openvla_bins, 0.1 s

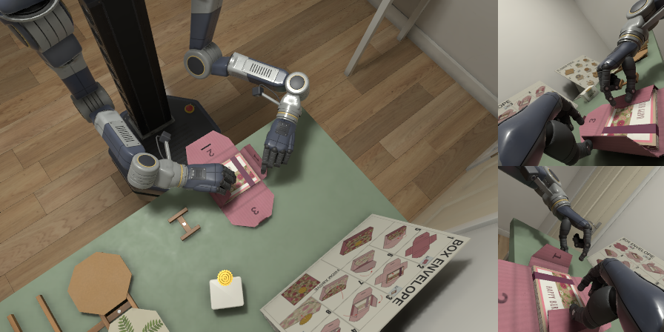R -65 44 1004, 43 33 84, 90 -19 -39, 13, tips 15 28 124, 15 68 125, 6 44 75, -10 41 66, -21 39 59. L 45 0 1005, -25 81 54, 20 -50 84, 16, tips 14 -25 124, 15 -68 125, 6 -43 74, -10 -40 66, -22 -39 60. Base. Camera 985, 8 -37 -92

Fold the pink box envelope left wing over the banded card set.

128 128 128 128 128 128 100 128 128 128 128 128 128 128 128 128 128 128 128 128 128 128 122 131 124 128 128 128 39 128 128 128 128 128 128 128 128 128 128 128 128 128 128 128 128 128 128
